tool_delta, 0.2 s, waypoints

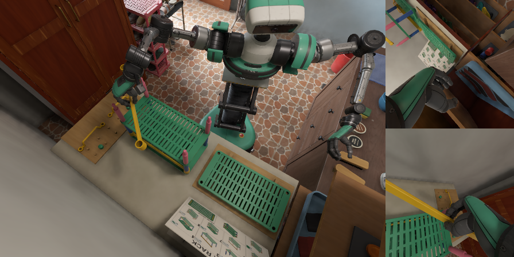R -243 626 441, 10 99 7, -96 11 -25, 4, tips 15 36 124, 24 54 125, 7 55 126, -10 43 56, -22 42 51. L 684 807 277, 15 19 -97, 94 -33 8, 34, tips 15 -23 125, 21 -71 125, 4 -71 125, -12 -72 122, -27 -74 109. Base. Camera 1820, 1 89 46, 100 -1 0

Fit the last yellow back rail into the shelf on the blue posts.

R528489500503497477496t501507498i499496498m499496498r500499500l500500500 L500500500500500500499t500500500i500499500m500500500r500501500l500500500 B500500500
